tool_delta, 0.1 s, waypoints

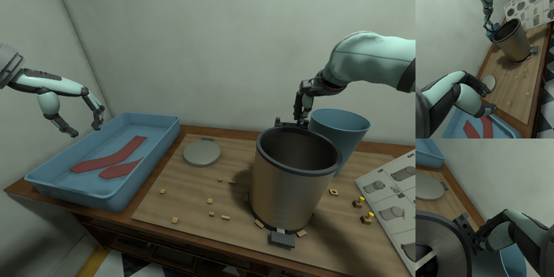R 263 232 433, 0 100 1, 3 -1 100, 3, tips 13 30 104, 20 44 106, 6 47 105. L -245 147 270, -1 100 0, -71 0 -71, 24, tips 12 -21 104, 18 -57 106, 3 -57 105. Base. Camera 1333, -3 56 83, 100 5 0

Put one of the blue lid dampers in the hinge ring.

R500500506503500500497t500503499i500499500m500498500 L499500501501500501501t500501500i500499500m500500500 B500501500
